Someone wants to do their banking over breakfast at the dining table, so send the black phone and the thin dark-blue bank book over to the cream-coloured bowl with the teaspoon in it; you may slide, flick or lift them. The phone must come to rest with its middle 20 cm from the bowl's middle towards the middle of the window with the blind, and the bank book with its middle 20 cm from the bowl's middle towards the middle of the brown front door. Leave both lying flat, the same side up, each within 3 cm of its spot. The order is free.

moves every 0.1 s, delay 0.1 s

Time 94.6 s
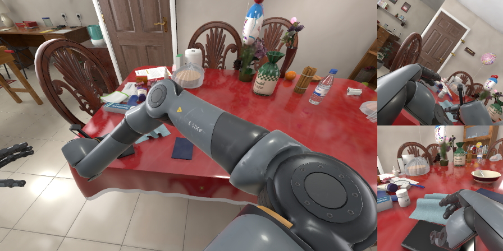C542 R427626372476574562588489546050t518528623i529606623m506582625r487538559e493551327 L383597314587518547543521412096t517513622i529394623m506393625r482393621e408610202 E462542

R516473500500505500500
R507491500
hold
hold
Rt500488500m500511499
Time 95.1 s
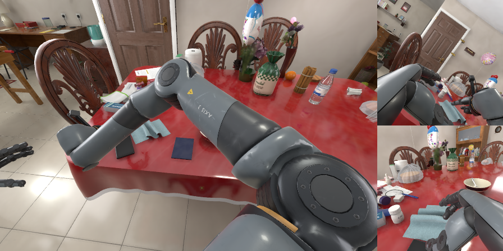C542 R433615372480575564591489540066t519511624i529606623m506582625r487538559e498542330 L383597314587518547543521412096t517513622i529394623m506393625r482393621e408610202 E462542

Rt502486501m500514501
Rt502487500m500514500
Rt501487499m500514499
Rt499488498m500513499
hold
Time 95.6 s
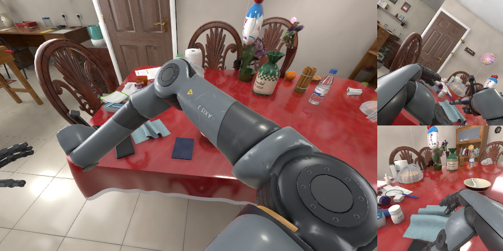C542 R433615372481575564591489540090t520496624i529606623m506598625r487538559e498543330 L383597314587518547543521412096t517513622i529394623m506393625r482393621e408610202 E462542

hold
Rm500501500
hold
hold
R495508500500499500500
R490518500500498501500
